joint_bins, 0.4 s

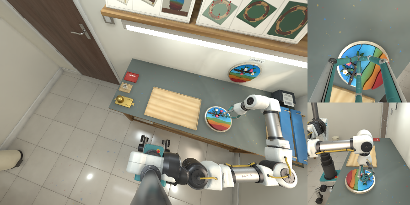R joints 106 84 -97 86 -89 92 15, 486 -539 56, 0 0 -100, -98 22 0, 5, tips 0 -9 199, 8 4 199, -7 4 199. Torso joints 247. Base. Camera 147 0 944, 35 7 -93, 18 -98 -1

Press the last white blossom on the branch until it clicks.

127 127 128 127 128 127 127 0 128 130 126 125 126 126 131 126 126 128 128 128 128
